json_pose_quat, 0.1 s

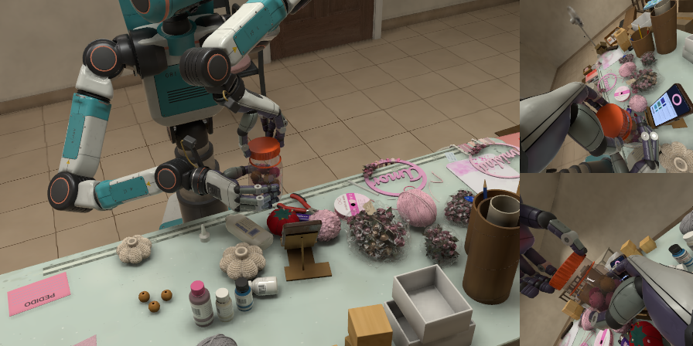R 540 71 171, 9 100 0, 100 -9 -1, 63, tips 15 8 123, 20 87 123, 4 84 123, -13 86 120, -28 84 106. L 537 67 256, 3 -5 -100, 17 -98 5, 60, tips 16 -10 123, 22 -85 123, 4 -85 123, -12 -77 119, -28 -78 107. Camera 1446 -205 876, -78 22 -59, 33 94 -8
{"right": {"position": [0.540, 0.071, 0.171], "rotation": [0.479, -0.524, -0.476, -0.519], "gripper": 0.063, "thumb": [0.015, 0.008, 0.123], "index": [0.020, 0.087, 0.123], "middle": [0.004, 0.084, 0.123], "ring": [-0.013, 0.086, 0.120], "little": [-0.028, 0.084, 0.106]}, "left": {"position": [0.537, 0.067, 0.256], "rotation": [0.026, 0.996, 0.087, 0.013], "gripper": 0.060, "thumb": [0.016, -0.010, 0.123], "index": [0.022, -0.085, 0.123], "middle": [0.004, -0.085, 0.123], "ring": [-0.012, -0.077, 0.119], "little": [-0.028, -0.078, 0.107]}}

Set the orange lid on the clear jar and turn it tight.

{"right": {"position": [0.541, 0.072, 0.171], "rotation": [0.479, -0.523, -0.478, -0.519], "gripper": 0.048, "thumb": [0.016, 0.047, 0.111], "index": [0.020, 0.061, 0.121], "middle": [0.004, 0.075, 0.122], "ring": [-0.012, 0.082, 0.120], "little": [-0.027, 0.082, 0.106]}, "left": {"position": [0.538, 0.069, 0.254], "rotation": [0.028, 0.996, 0.088, 0.013], "gripper": 0.045, "thumb": [0.017, -0.043, 0.114], "index": [0.021, -0.063, 0.121], "middle": [0.006, -0.070, 0.120], "ring": [-0.013, -0.073, 0.119]}}
